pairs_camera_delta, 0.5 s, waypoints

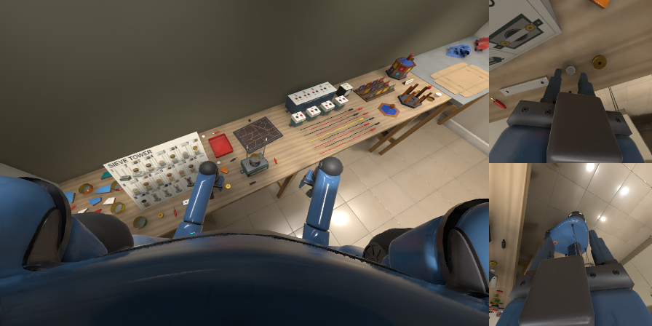R 309 123 779, 0 49 87, 88 41 -23, 69. L -151 135 883, 0 48 88, 99 13 -8, 35. Base. Camera 883, 0 -48 -87

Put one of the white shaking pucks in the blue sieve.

R: position x=+0 y=+0 z=+0 | L: position x=+1 y=+9 z=+19 | base forward=+0 left=+0 turn_left=+0.0
